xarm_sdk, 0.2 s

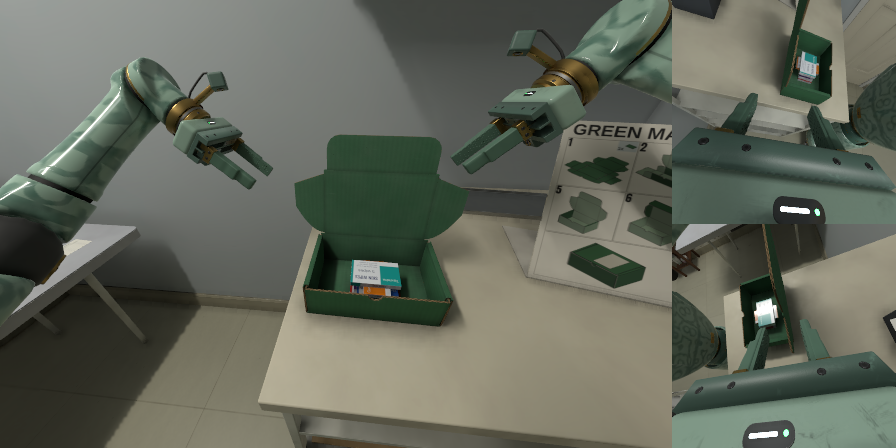R 640 -160 1051, -6 70 -71, 100 -1 -10, 44. L 643 197 1011, -7 -78 -63, -100 1 10, 71. Base. Head 6 34. Camera 265 10 1167, 82 9 -56, 11 -99 0
right.set_servo_cartesian([640.1, -160.5, 1051.0, -172.3, -44.4, 84.3])
right.set_gripper_position(342)
left.set_servo_cartesian([643.4, 197.4, 1011.0, 171.1, -50.5, -83.4])
left.set_gripper_position(545)
base.move(0.0, 0.0, 0.0)
head.move(6.1, 33.9)

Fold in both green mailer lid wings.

right.set_servo_cartesian([640.2, -161.0, 1050.9, -172.3, -44.5, 84.3])
left.set_servo_cartesian([688.1, 180.4, 998.1, 170.7, -53.5, -82.4])
base.move(0.2, 0.1, 0.0)
